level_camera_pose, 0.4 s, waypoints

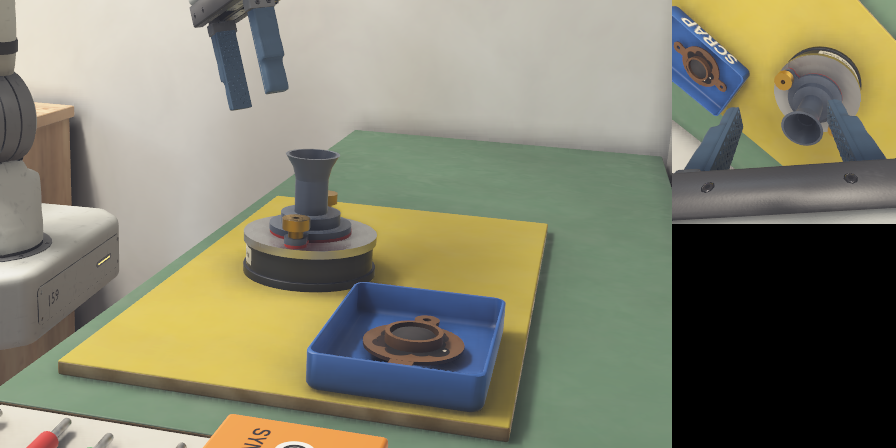R -68 132 931, 26 94 -24, -46 34 82, 70. Camera 325, 1 27 96, 100 -4 0
R483533483526594476454534582070

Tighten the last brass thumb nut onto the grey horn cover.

R476528487542582461462555574070
